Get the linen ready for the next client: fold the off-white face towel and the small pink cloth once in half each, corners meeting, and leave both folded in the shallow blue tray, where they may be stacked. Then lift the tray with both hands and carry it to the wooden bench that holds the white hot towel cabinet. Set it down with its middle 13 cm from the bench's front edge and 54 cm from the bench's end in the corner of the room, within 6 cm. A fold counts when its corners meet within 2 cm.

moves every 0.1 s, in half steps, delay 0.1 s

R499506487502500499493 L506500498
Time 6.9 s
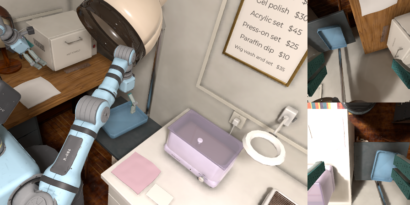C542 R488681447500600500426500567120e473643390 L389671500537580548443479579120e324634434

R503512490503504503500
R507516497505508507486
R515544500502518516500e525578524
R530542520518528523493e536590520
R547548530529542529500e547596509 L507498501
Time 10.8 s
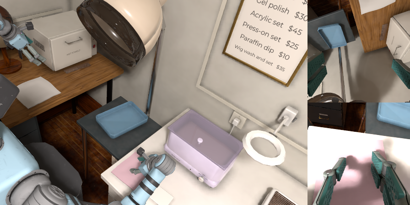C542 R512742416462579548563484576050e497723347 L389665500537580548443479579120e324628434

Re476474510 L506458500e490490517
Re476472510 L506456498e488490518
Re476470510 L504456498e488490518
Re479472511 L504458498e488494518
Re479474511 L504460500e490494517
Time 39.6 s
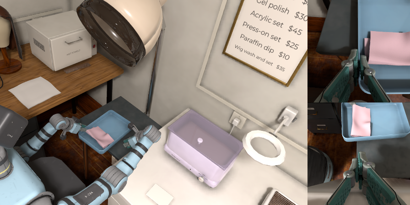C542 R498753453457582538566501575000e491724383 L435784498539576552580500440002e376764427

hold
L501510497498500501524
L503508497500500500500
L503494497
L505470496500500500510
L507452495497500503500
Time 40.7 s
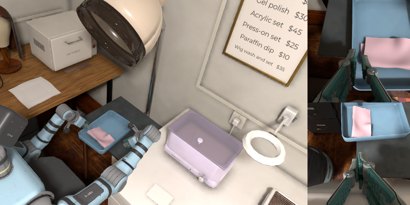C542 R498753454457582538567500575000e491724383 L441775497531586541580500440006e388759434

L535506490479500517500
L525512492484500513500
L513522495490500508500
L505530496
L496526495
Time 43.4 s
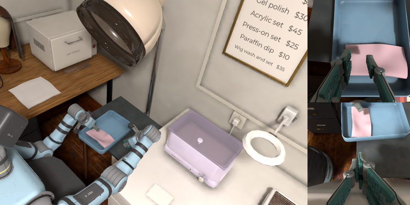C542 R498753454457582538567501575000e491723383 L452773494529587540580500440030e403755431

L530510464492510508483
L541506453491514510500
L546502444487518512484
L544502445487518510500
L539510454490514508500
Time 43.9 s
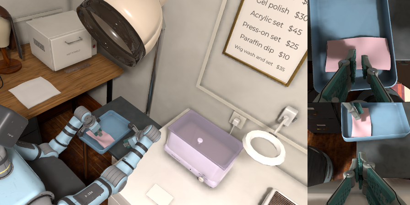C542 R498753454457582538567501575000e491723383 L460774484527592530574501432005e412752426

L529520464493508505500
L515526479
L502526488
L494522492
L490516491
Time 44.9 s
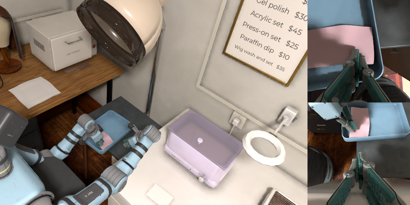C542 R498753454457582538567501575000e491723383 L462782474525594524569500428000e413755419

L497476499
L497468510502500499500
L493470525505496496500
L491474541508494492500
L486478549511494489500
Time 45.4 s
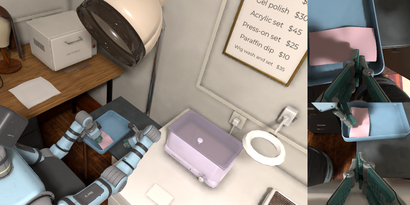C542 R498753454457582538567501575000e491723383 L460776476526593526570500428000e413754421

L487482547511494489500
L489486537508494492500
L494492522507496495500
L497496510
hold
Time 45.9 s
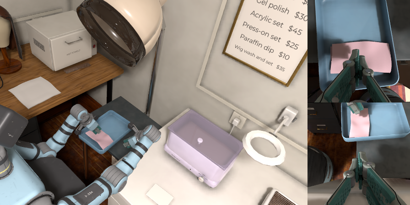C542 R498753454457582538567501575000e491724383 L457771487532589534573500432000e408754429

hold
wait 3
L504504498
hold
L504502498
hold
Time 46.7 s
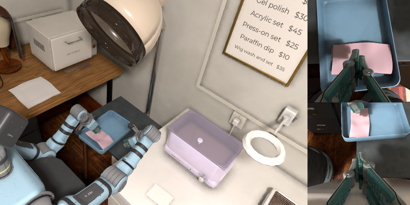C542 R498753454457582538567501575000e491723383 L457771488532588534573500432000e408754429

hold
L502498499504500498500
L499492503507502495510
L492472508513504490507
L486452512520504485510
L480436519525506483500
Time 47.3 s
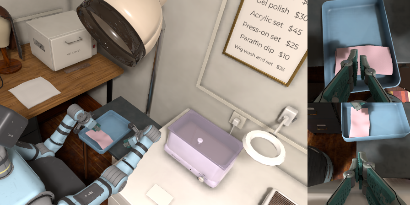C542 R498753454457582538567501575000e491723383 L456767489537584540572501431004e406755429

L478426520527508482507
L476418521530510483500
L476416521531510487505
L473414520533510491500
L472408520536510492505
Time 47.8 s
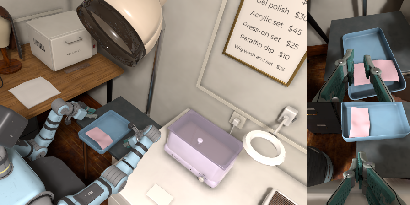C542 R498753454457582538566501575000e491723383 L448745495552564556567510427019e396756435

L470404521534510494500
L469402519535510496505
L469402519535510501500
L467402520534508503506
L460408523530504505500
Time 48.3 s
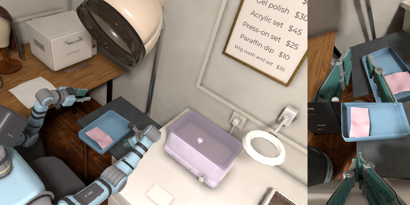C542 R498753454457582538566501575000e491723383 L439720500560543568561531427032e383749449

L449414529530502509506
L437432537524498516500
L426454541517494521506
L417474545510488524500
L411488547504486524505
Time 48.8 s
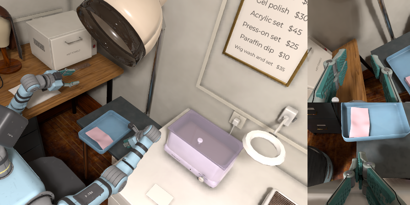C542 R498753454457582538567501575000e491723383 L421702510554536576555553436048e363732461

L411500545497484523500
L412510545490482523505
L418524542482482520500
L421538539476484516500
L429552533472484511500
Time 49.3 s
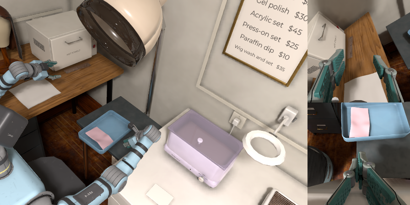C542 R498753454457582538567501575000e491723383 L396705523534552578552558438058e339716460

L437562526469484508500
L446570520467484505500
L451572518466484501503
L454570515466484497500
L455570512467484494500
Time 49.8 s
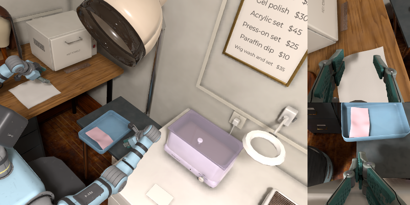C542 R498753454457582538567501575000e491724383 L379722529523574563559541431060e331709456

L456566509468482491500
L460562508471482488500
L468554507475482487500
L472546505478484488500
L482536499484488492500
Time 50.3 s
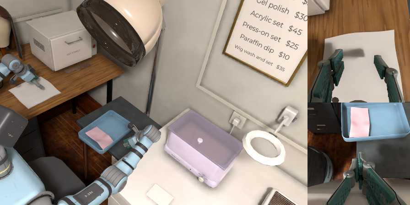C542 R498753454457582538567501575000e491724383 L368738533524586545573515433061e331710456

L490524496490492496500
L498512496
hold
L502502495
hold
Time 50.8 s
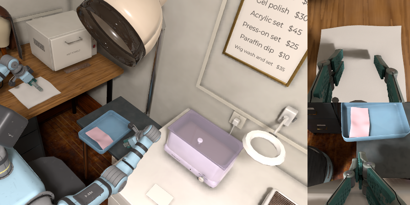C542 R498753454457582538567501575000e491724383 L365742533525588540576508436061e332712456

hold
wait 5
L501502497
L501506497
L503510497
L502512495
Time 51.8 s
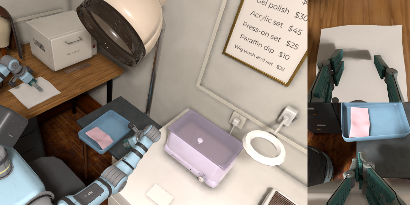C542 R498753454457582538567501575000e491724383 L365743533525588541576508436061e332712456

L500512496
L501512497
L503510497
L502510495
L500512496
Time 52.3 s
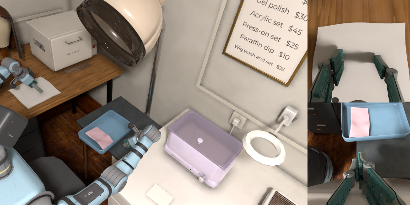C542 R498753454457582538567501575000e491724383 L365746534525588541576508436061e332713456

L500512496500500500497
L500500496500500500509
hold
hold
hold
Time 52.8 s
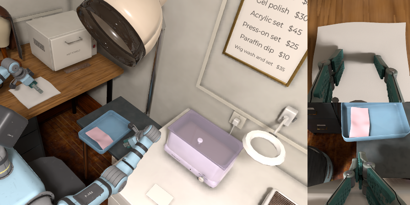C542 R498753454457582538567501575000e491724383 L365746534525588541576508436060e331713455

hold
hold
L499506498498500501500
L498508496498500501490
L498506496501500502500
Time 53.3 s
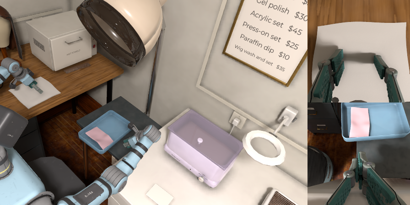C542 R498753453457582538567501575000e491723383 L365746534525588540576508435060e331713455

L499506498502500504490
L502508499502500504490
L503508497502500504490
L501508497503500503490
L501508497504500505490
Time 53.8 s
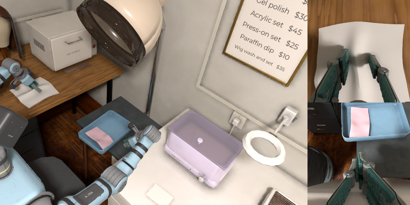C542 R498753453457582538567500575000e491723383 L365746533522588542576511435037e331713455

L503510497504500505490
L503508497505500507490
L503508497506500508490
L503510497506500510490
L503508497504500505493
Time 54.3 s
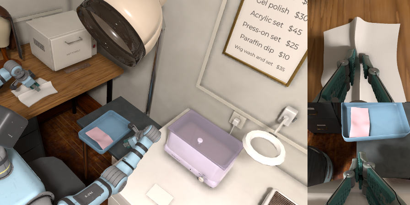C542 R498753453457582538567501575000e491723383 L365746533516587547575520437011e329712454

L503508497500500500495
hold
hold
hold
L504508498498500501490
hold
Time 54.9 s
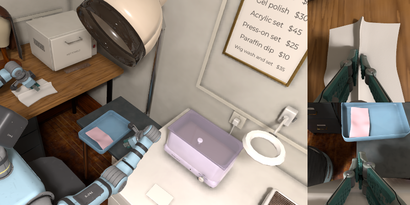C542 R498753453457582538567500575000e491724383 L365746533515586549574522437005e329711454

hold
hold
L501500497
L501492497497500499500
L501480497497500497500
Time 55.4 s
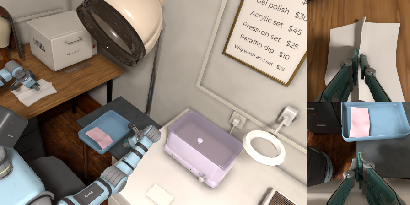C542 R498753454457582538567501575000e491724383 L365746533515587548574522437004e329712454

L501470497496500495500
L501462497495500493500
L502458499495498493500
L502456499495498493500
L502456499495498493500
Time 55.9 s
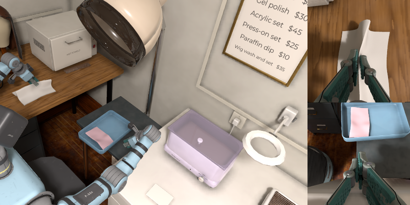C542 R498753454457582538567501575000e491723383 L365736533520588544575515436004e333712457

L504452498496498495500
L504446498498500496500
L505446496500500496500
L507448497
L516456498506498493500
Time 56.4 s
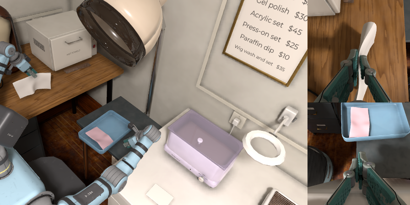C542 R498753454457582538567501575000e491724383 L365722534524588541576510435004e342710462

L526468496513498490500
L537480496521500487500
L549490493524500484500
L563496489520502485500
L576498486513502488500
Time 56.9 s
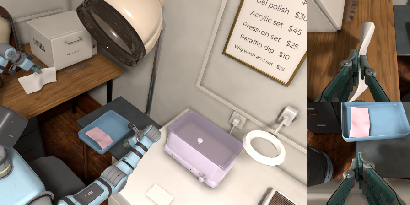C542 R498753454457582538566501575000e491723383 L373716533530578555578514439004e337709460

L586500488505502491500
L592502488
L594502487502500499500
L596500486502498499500
L593500485
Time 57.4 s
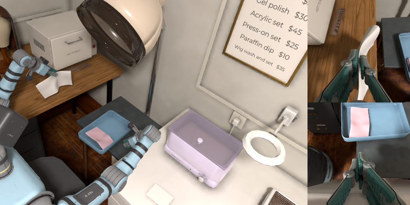C542 R498753454457582538567501575000e491724383 L396716530533574558578513439004e351718464

L593500485500498500500
L592500486
L592502486
L591504484502498499500
L589508485500498500500
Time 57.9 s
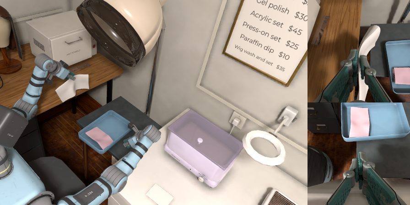C542 R498753454457582538567501575000e491724383 L420716526533574558579512440004e380723466

L583520485498498501500
L573534487494498502500
L569552489493498503500
L561562490491498504500
L558570489489498505500
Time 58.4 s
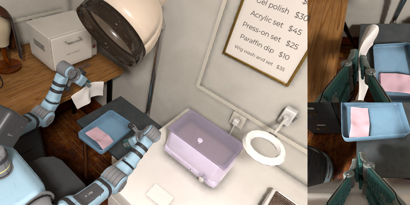C542 R498753454457582538567501575000e491724383 L440725523530578555579512440004e401725460

L558570489490498506500
L558570489490498506500
L556568490489498505500
L550564490488498503500
L542556491491498504500
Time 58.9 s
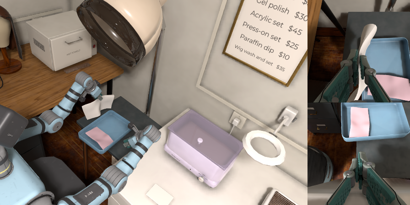C542 R498753454457582538567500575000e491724383 L455743521523586546579510440004e412726453

L530540494494498502500
L518524497496500500500
L507514497
hold
hold
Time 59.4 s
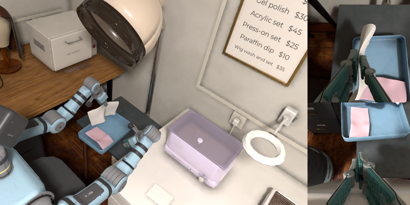C542 R498753454457582538567501575000e491724383 L461750519522588542579509440004e416723451

L500502500500498500500
hold
hold
hold
hold
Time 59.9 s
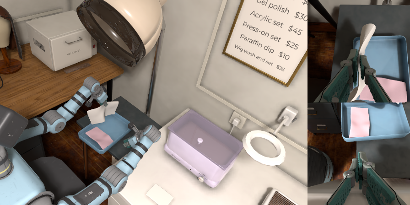C542 R498753454457582538567501575000e491723383 L461750520521588542580509440004e416723451

L500502500
hold
hold
hold
hold
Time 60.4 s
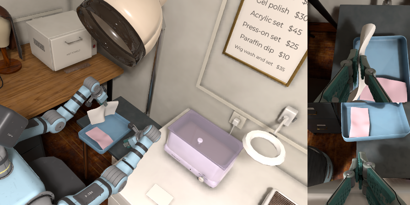C542 R498753454457582538567501575000e491723383 L461751520521588542580509440004e416723451

hold
hold
hold
hold
hold
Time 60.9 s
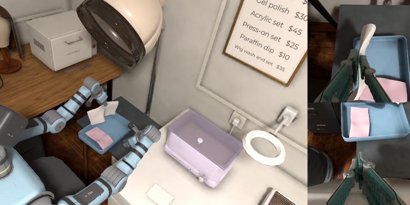C542 R498753454457582538567501575000e491723383 L461751520521588542580509440004e416723451

hold
hold
hold
hold
hold
hold
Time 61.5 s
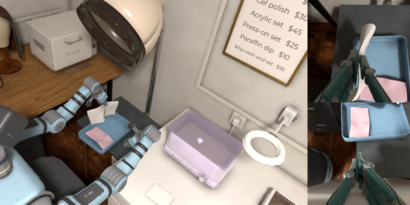C542 R498753454457582538567501575000e491723383 L461751520521588542580509440004e416723451

hold
hold
L501504497
L501510497
L501520497
L503530497501498502500
